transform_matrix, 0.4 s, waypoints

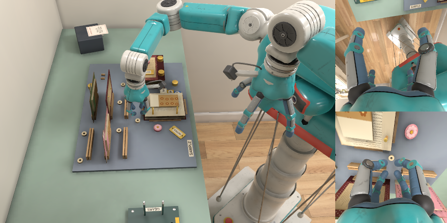R 392 -446 77, -1 0 -100, 97 25 -1, 25, tips 0 -19 123, 19 0 123, 0 19 123, -19 0 123. L 352 -35 397, 0 0 -100, 0 -100 0, 126, tips 0 73 123, 73 0 123, 0 -73 123, -73 0 123. Base. Camera 802 144 883, -45 -48 -75, -75 66 3
right matrix: -0.248 0.969 -0.006 0.392 0.969 0.248 -0.004 -0.446 -0.002 -0.007 -1.000 0.077; gripper: 0.025; thumb: 0.000 -0.019 0.123; index: 0.019 0.000 0.123; middle: 0.000 0.019 0.123; ring: -0.019 0.000 0.123
left matrix: 1.000 0.000 -0.002 0.352 0.000 -1.000 -0.001 -0.035 -0.002 0.001 -1.000 0.397; gripper: 0.126; thumb: 0.000 0.073 0.123; index: 0.073 0.000 0.123; middle: 0.000 -0.073 0.123; ring: -0.073 0.000 0.123
base: 0.000 0.000 0.000

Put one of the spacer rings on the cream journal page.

right matrix: -0.250 0.968 0.004 0.394 0.968 0.250 0.001 -0.447 0.000 0.004 -1.000 0.018; thumb: 0.000 -0.020 0.123
